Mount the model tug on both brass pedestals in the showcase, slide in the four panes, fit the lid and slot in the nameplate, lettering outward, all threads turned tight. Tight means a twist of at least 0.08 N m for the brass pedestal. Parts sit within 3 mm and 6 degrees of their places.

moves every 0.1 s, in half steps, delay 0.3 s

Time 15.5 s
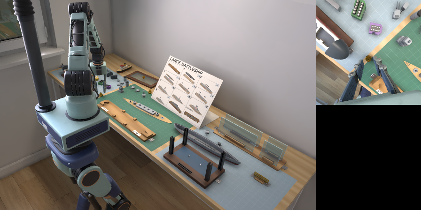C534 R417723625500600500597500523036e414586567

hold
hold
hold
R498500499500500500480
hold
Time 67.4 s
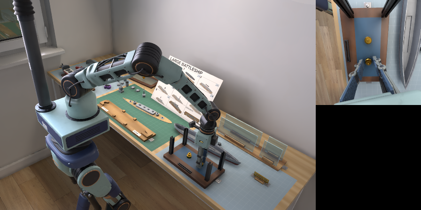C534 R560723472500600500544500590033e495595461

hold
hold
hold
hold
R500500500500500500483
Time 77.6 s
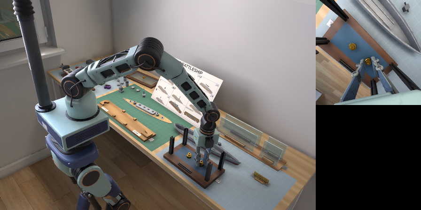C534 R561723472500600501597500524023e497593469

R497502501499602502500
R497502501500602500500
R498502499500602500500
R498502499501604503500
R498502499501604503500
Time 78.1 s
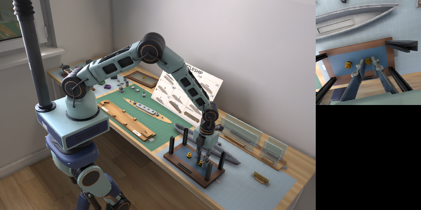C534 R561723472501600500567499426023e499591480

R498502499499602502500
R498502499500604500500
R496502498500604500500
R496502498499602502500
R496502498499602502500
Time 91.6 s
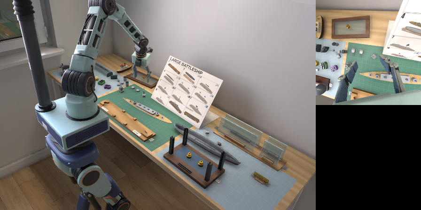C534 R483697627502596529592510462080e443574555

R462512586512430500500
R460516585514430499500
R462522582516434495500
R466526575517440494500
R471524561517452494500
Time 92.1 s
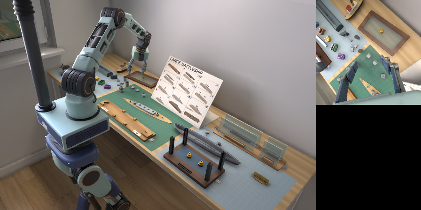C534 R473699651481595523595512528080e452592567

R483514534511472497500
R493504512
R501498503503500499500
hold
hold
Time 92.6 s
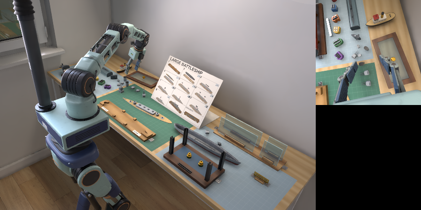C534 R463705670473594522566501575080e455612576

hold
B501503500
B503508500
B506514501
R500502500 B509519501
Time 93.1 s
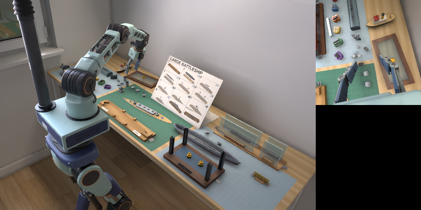C534 R463705670473593523566500575080e455611576

B511524501
B512528501
B513531502
B514534502
B515535501
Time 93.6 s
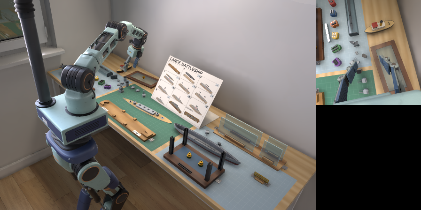C534 R460705678473593523566500575080e452611584

B516536501
B516535502
B515533502
B514532501
B512529501
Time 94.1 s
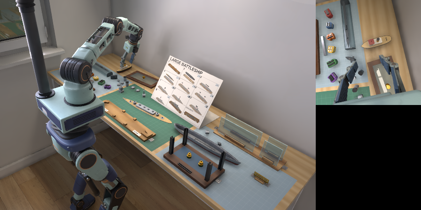C534 R451705700473593523565500576080e444611603

B510525501
B509520501
B507515501
B504510501
hold
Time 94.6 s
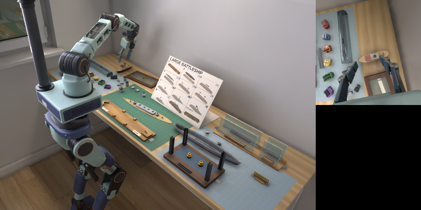C534 R444705716473593523565500576080e438611620

hold
hold
hold
hold
hold
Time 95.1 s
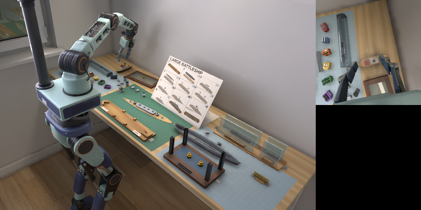C534 R443705720473593523565500576080e436611625

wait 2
R506526501
R512550502
R512560502
R506550501
R500546500
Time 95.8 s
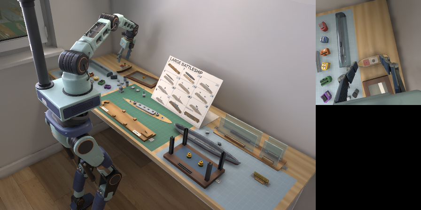C534 R444709720473593523565500576080e436613625

R498542499
R500526500
hold
R500500500
hold
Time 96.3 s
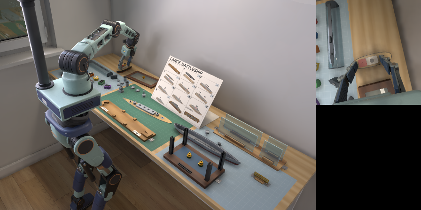C534 R445722720473593523565501576080e438622627

R500500500500500500481
hold
R500500500
hold
hold
hold
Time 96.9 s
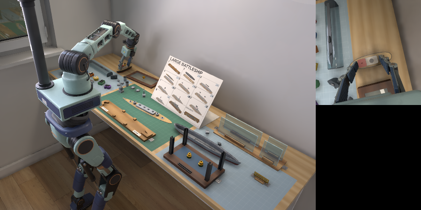C534 R445722720473593523565500576072e438623627

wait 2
R500480500
R500458500
R500436500
R501426498
R505420487495512504500
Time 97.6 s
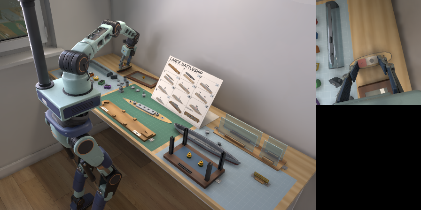C534 R445719720473593523565500576065e438622627

R508422468489528508500
R515440444481544510500
R520460427475556512500
R523476417474562513500
R524482415473564512500e487442470
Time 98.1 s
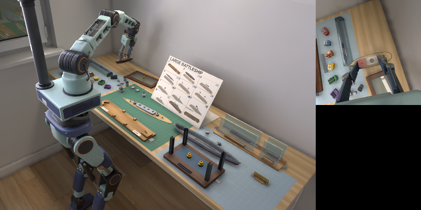C534 R446701717473593523572504569065e437607623

R524488415473564512500
R522494414471564511500
R526496412472566510500
R523498412473566508500
R522500414473564508500
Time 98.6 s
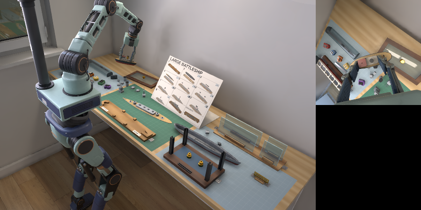C534 R452694693473595516596526509065e435588613

R523500412471564507500
R525500413472566505500
R523498412472566505500
R523500412473564503500
R524500415473564503500e485484490
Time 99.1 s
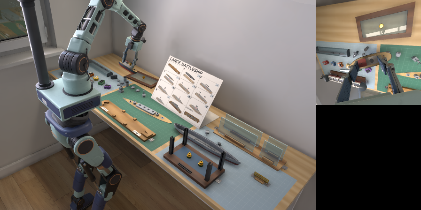C534 R458694669473596509579527445065e432579606

R524500415474566502500
R524500415474566502500
R523498412472564501500
R525498413473564499500
R523500412472564496500
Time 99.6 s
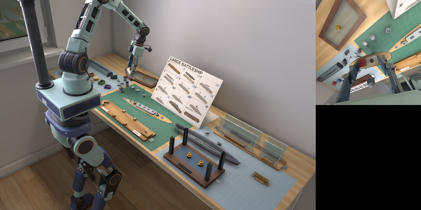C534 R465694645473596503529511405065e429573601

R523500412472566496500
R522498414474566497500
R524500415474564497500
R525500413473564494500e497506510
R525500413473566492500
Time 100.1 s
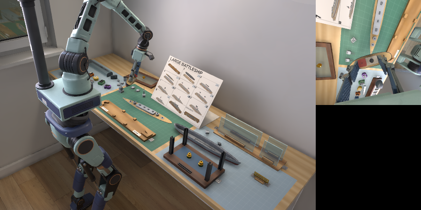C534 R471694621474596496467487406065e428570598

R522498414473566492500
R522500414474564493500
R525500413475564491500
R525500413474564490500
R522500414472564489500
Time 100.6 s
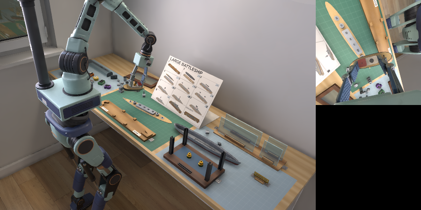C534 R476694600474596490422473443065e428570599

R522504414473564487500
R525508413474564485500e524536527
R524510415475562486500e530544528
R523516417474562485500
R522522419475562484500
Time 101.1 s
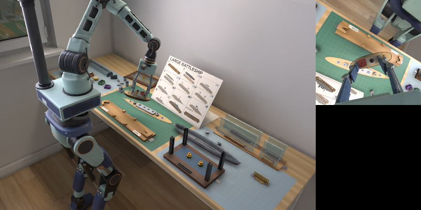C534 R483694574474595483404476512065e432575603

R519528428476558485500
R514528442482546488500
R509516466489526491500
R503504490
R500500500498500499500
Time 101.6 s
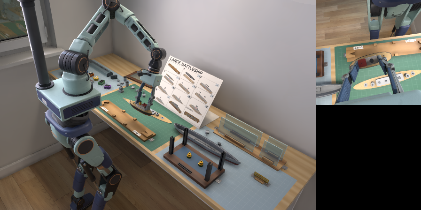C534 R489699554474594477423494563065e443588610

hold
hold
B500498500
B500495500
B500492500
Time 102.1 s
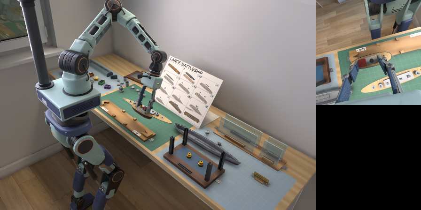C534 R490702550475593475431500572065e445592611

B500488500
B500485500
B500482500
B500479500
B500476499
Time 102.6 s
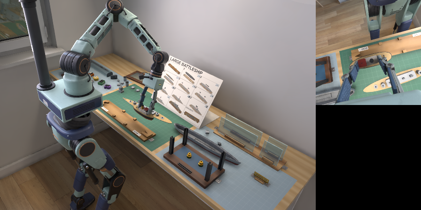C534 R493702547475593475430500572065e448592608

B500474499
B500471500
B499469500
B499467500
B500465499
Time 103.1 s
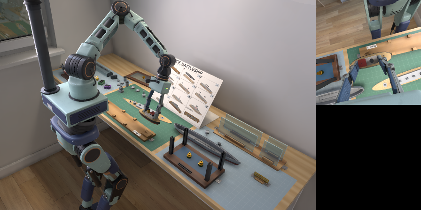C534 R502702537475593475431500572065e456592600

B500464499
R500500500 B500463500
B500462500
B500461500
B500461499
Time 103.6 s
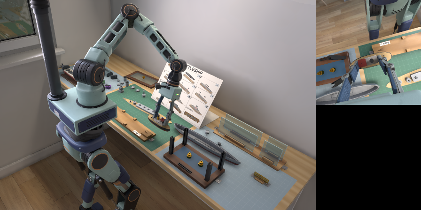C534 R514702524474593475431500572065e469592586

B500461499
B500462500
B500463500
B499463500
B499463499
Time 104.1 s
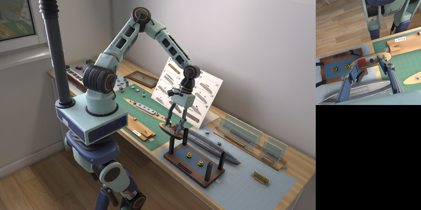C534 R528702509474593475431500572065e484592571

B500466499
B500468500
B500469500
B500471500
B500474500
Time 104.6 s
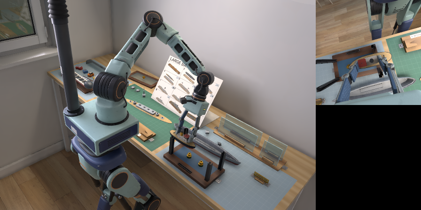C534 R541702495474593475431500572065e497592556

B500477500
B500480499
B500483499
B500486500
B500489500
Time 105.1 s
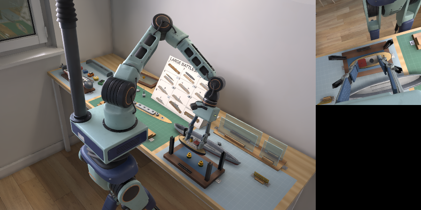C534 R552702483474593475431500572065e508592545

B500493500
B500496500
hold
hold
hold
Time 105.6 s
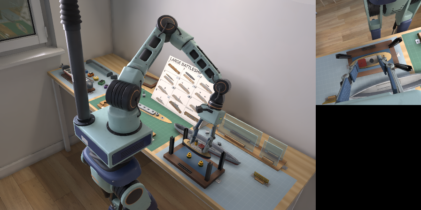C534 R557702479474593475431500572065e513592540

hold
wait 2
R500516504
R500532509503500499500
R501538507
R501532503
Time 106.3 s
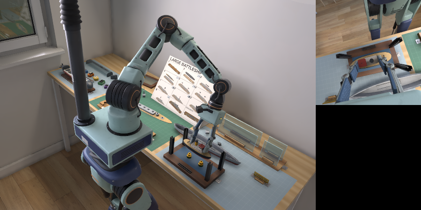C534 R557702478474593475431500572065e513592540

R499518502
hold
R500500500
hold
hold
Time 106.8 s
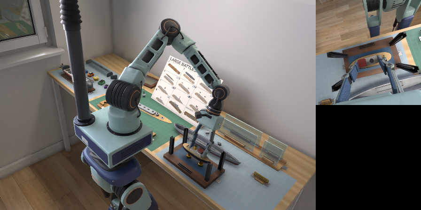C534 R557710480474594476431500572065e516596540

hold
R500500500
R500504500
R500508500
R500510500
R500508500
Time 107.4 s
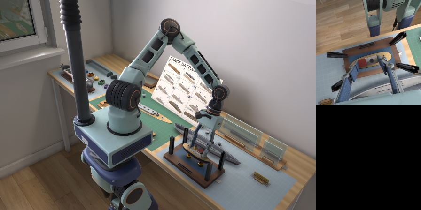C534 R557710480475594476431500572065e516596540

R500508500
R500510500
R500510500
R500506500
hold
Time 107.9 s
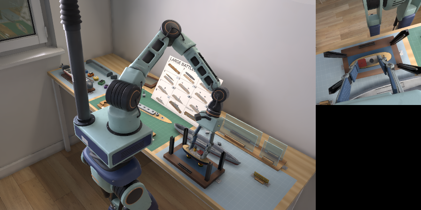C534 R557712480475594476431500572065e517597541

R500500500
hold
hold
hold
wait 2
R500500500500500500511
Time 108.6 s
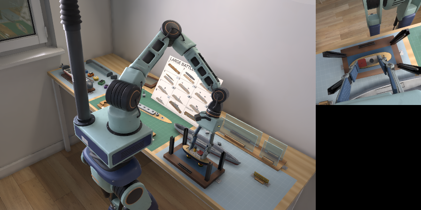C534 R557713480475594476431500572065e517597541

hold
hold
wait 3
R500476500
R502448501
R503432504500498500500
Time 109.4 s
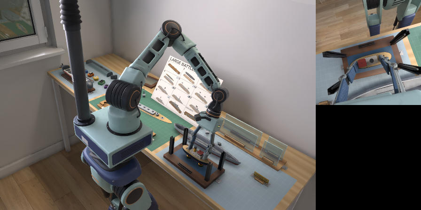C534 R557713480475594476431500572077e517597541

R510428510503492499500
R532434534509474491500
R553446557516456484500
R562460569521448475500
R566472571522448469500
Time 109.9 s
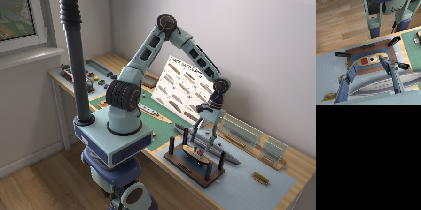C534 R558699481476594477429499571077e511589539

R568484572517448473500
R570494575512446479500e495480481
R573500579503446486500e511500497
R571502578498446492500e520514504
R573502579494446494500e527522508
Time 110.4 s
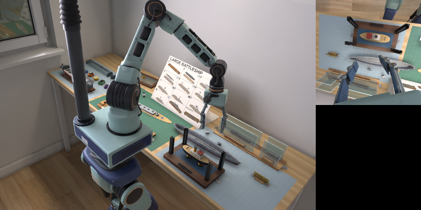C534 R574689498506599489406510533077e499573530

R573502579494446494500e529526514
R572502576487448499500
R572502576477448505500
R571502578470450509500
R569502574470452509500
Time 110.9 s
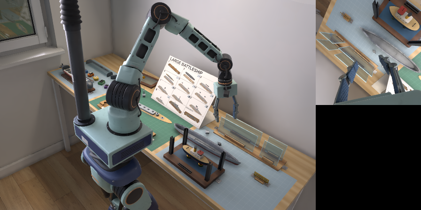C534 R594689519519598493403518482077e505578532

R560502565477456504500
R547502551487466499500
R527498526494482499500
R510498510
R502500501503498499500
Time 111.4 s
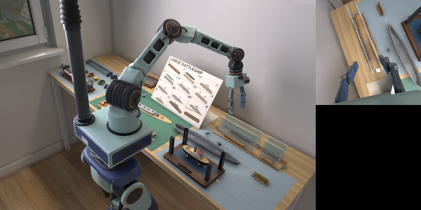C534 R612689538518596479420502441077e517597540

hold
hold
hold
hold
hold
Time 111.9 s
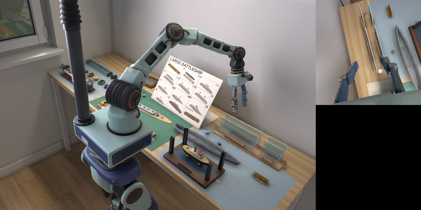C534 R617689542521595477428499431077e519599540

R508514477502502496460
R518532455505502496460
R523542442507500495460
R523544442507500495460
R520544456505500496461
R521540470
